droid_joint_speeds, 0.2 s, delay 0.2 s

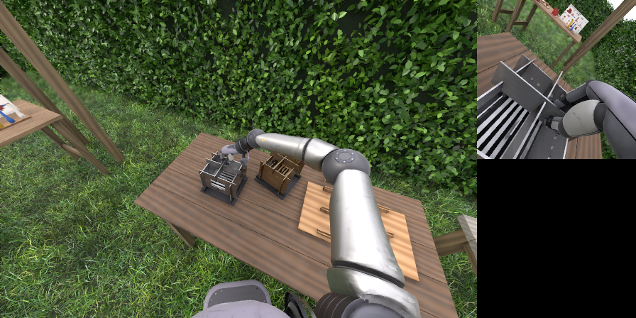R joints 96 28 63 71 142 35 139, 584 7 957, -10 20 -98, 53 84 12, 0, tips 12 35 104, 21 44 106, 4 45 105, -8 36 47. Torso joints 827. Base. Camera 130 -9 1498, 66 -6 -75, -9 -100 0

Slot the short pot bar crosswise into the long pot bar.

[0.11, 0.02, -0.01, 0.06, 0.00, 0.04, 0.08, 0.95, 0.000, -0.015, 0.001, 0.000, 0.015, 0.000, 0.000, 0.015, 0.001, 0.000, 0.000, 0.000, 0.000, 0.000, 0.000, 0.00]
